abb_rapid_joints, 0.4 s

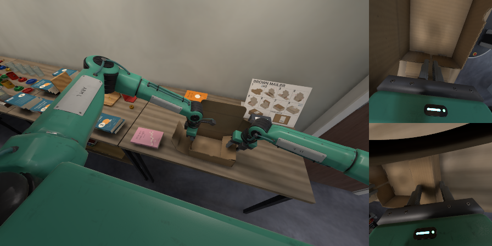R joints 68 41 -93 103 -108 62 -117, 546 -124 75, 7 26 -96, 3 -96 -26, 48. L joints 89 25 -119 99 83 -61 -14, 544 99 78, 0 0 -100, -100 -1 0, 11. Torso joints 775. Base. Camera 127 21 711, 61 18 -77, 29 -96 0
T_ROB_R: MoveAbsJ [67.9,40.8,-93.0,103.3,-107.5,61.7,-117.2], vmax, fine, tool0;
T_ROB_R: g_MoveTo 48.4;
T_ROB_L: MoveAbsJ [88.9,25.4,-119.0,98.8,83.5,-61.2,-14.2], vmax, fine, tool0;
T_ROB_L: g_MoveTo 11.5;
Set_torso [774.9];
Set_base [0.0,0.0,0.0];

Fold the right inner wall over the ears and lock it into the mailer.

T_ROB_R: MoveAbsJ [68.5,35.8,-98.5,104.8,-126.1,68.6,-103.4], vmax, fine, tool0;
T_ROB_R: g_MoveTo 38.8;
T_ROB_L: MoveAbsJ [88.4,25.2,-119.3,98.2,83.3,-60.9,-14.5], vmax, fine, tool0;
T_ROB_L: g_MoveTo 12.6;
